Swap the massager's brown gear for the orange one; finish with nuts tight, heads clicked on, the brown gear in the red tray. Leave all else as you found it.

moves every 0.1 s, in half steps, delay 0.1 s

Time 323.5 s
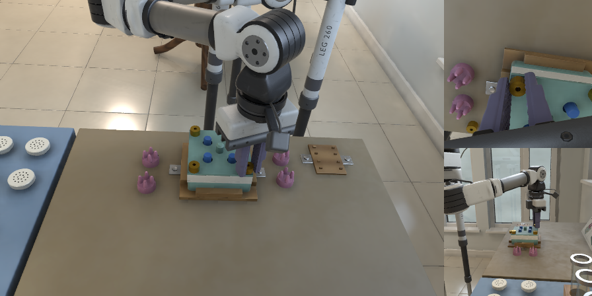C544 R522609349500600500408500460017e459566412

hold
hold
hold
R500500500500548500500e496460508
R500500500500598500500
R500500500500622500500
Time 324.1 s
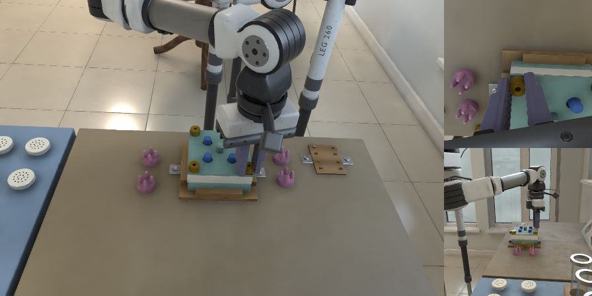C544 R522609349500600500402500480016e459563413

R500500500502624499500
R500500500502624499500
R500500500501624502500
R502500499501624502500
R502500499500624500500
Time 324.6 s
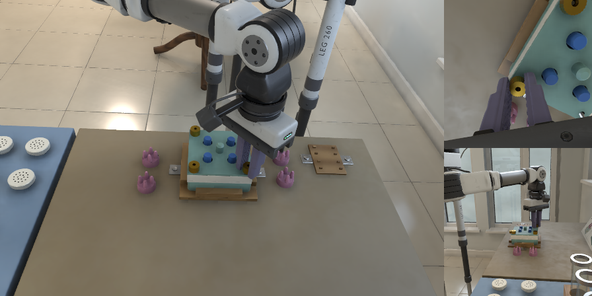C544 R522609349500600500439500579016e459557414

R502500499500624500500
R502500499502622499500
R502500499502622499500
R502500499500624500500
R502500499500624500500e503480503
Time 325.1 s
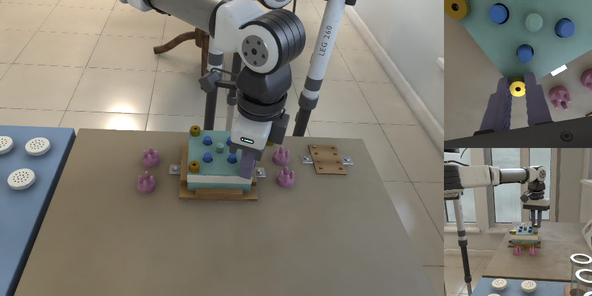C544 R522609349500600500543500590016e459551414

R502500499500624500500
R500500497500624500500e502496499
R500500497502624499500
R500498497502624499500
R500498497500624500500
